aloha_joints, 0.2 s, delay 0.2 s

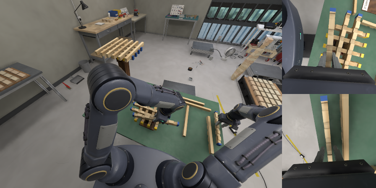R joints 35 47 -8 73 -12 48 -20, 462 -538 48, 0 1 -100, 21 98 1, 30. L joints -56 42 -10 102 -20 68 -32, 332 -21 211, 1 31 -95, 100 -4 0, 17. Torso joints 541. Base. Camera 49 13 771, 64 13 -76, 20 -98 0
[-0.985, 0.726, -0.168, 1.773, -0.356, 1.182, -0.555, 0.16, 0.607, 0.818, -0.142, 1.272, -0.213, 0.841, -0.352, 0.27, 0.541, 0.000, 0.000, 0.000]

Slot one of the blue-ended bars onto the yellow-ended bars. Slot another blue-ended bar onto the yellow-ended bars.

[-0.916, 0.659, -0.180, 1.971, -0.482, 1.002, -0.680, 0.00, 0.608, 0.819, -0.142, 1.270, -0.213, 0.841, -0.353, 0.27, 0.541, 0.000, 0.000, -0.001]
